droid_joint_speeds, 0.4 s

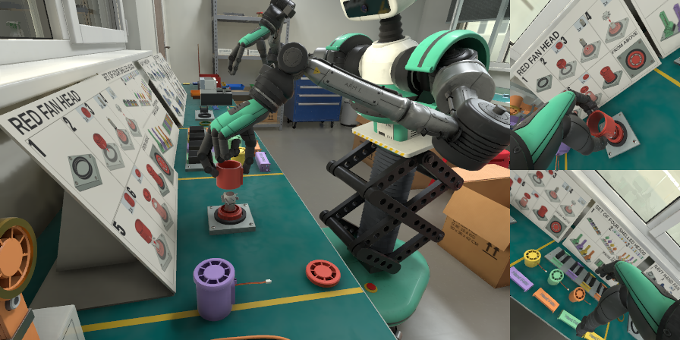R joints 101 56 -52 127 -108 103 -119, 481 -168 256, 0 0 -100, 100 0 0, 96, tips 15 -12 123, 21 106 124, 4 106 125, -13 107 122, -28 104 102. L joints 77 52 -48 94 56 -76 27, 655 270 118, 2 0 -100, -100 9 -2, 45, tips 14 -15 125, 24 -76 126, 6 -75 125, -10 -41 61, -22 -40 55. Torso joints 134. Camera 772 768 340, -29 -87 -40, -95 31 3

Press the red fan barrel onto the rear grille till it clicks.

[0.00, 0.00, 0.00, 0.00, 0.00, 0.00, 0.00, 0.00, 0.000, 0.000, 0.000, 0.000, 0.000, 0.000, 0.000, 0.000, 0.000, 0.000, 0.000, 0.000, 0.000, 0.000, 0.000, -0.04, 0.04, 0.00, 0.01, -0.01, 0.03, 0.00, 0.68, 0.000, 0.000, 0.000, 0.000, 0.000, 0.000, 0.000, 0.000, 0.000, 0.000, 0.000, 0.000, 0.000, 0.000, 0.000, 0.000]
